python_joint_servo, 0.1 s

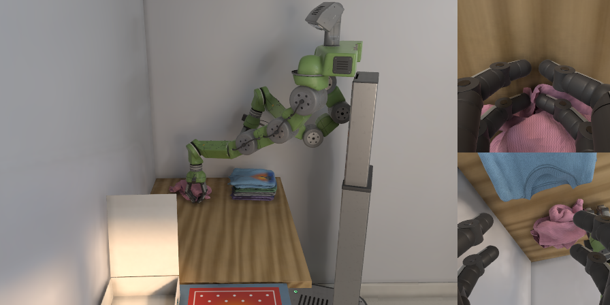R joints -17 -33 66 102 106 157 35, 428 -118 260, 34 0 -94, 0 100 0, 74, tips 18 -45 147, 18 45 147, -18 45 147, -18 -45 147. L joints -15 37 13 30 27 -98 -121, 610 69 15, -1 5 -100, 97 24 1, 6, tips 19 12 146, 18 -10 145, -18 -10 144, -18 10 145. Torso joints 781. Base. Camera -151 1783 910, 31 -89 -33, -95 -33 -1
right.servo_j([-0.293, -0.568, 1.155, 1.777, 1.850, 2.742, 0.612])
right.gripper.move(0.074)
right.move_thumb(0.018, -0.045, 0.147)
right.move_index(0.018, 0.045, 0.147)
right.move_middle(-0.018, 0.045, 0.147)
right.move_ring(-0.018, -0.045, 0.147)
left.servo_j([-0.261, 0.652, 0.223, 0.529, 0.473, -1.709, -2.106])
left.gripper.move(0.006)
left.move_thumb(0.019, 0.012, 0.146)
left.move_index(0.018, -0.010, 0.145)
left.move_middle(-0.018, -0.010, 0.144)
left.move_ring(-0.018, 0.010, 0.145)
torso.move(0.781)
base.move(0.000, 0.000, 0.000)

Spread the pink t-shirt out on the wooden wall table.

right.servo_j([-0.293, -0.565, 1.155, 1.774, 1.850, 2.742, 0.612])
right.move_thumb(0.019, -0.045, 0.147)
right.move_middle(-0.018, 0.045, 0.146)
left.servo_j([-0.261, 0.665, 0.207, 0.517, 0.466, -1.696, -2.110])
left.gripper.move(0.010)
left.move_thumb(0.019, 0.013, 0.146)
left.move_index(0.018, -0.012, 0.146)
left.move_middle(-0.018, -0.013, 0.146)
left.move_ring(-0.018, 0.013, 0.147)
